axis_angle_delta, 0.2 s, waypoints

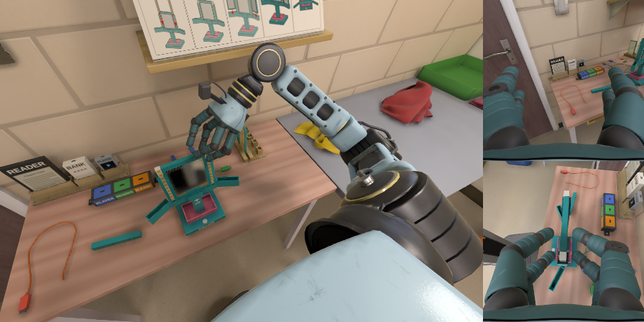R 409 -173 271, 9 73 -68, 99 -12 1, 22, tips 19 -20 131, 19 19 131, -19 19 131, -19 -20 131. L 336 425 295, 84 -54 -7, -54 -83 -16, 112, tips 19 66 131, 19 -66 131, -19 -66 131, -19 66 131. Base. Head -39 50. Camera 112 -49 593, 50 -41 -76, -63 -78 0

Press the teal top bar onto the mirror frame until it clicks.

right position: -0.5 -0.6 1.7; rotation: -0.02 0.12 -0.99 0.3; gripper: 2.3; thumb: 0.0 0.0 0.0; index: 0.0 0.0 0.0; middle: 0.0 0.1 0.0; ring: 0.0 0.0 0.0
left position: 0.0 0.0 0.0
base: 0.0 0.0 0.0
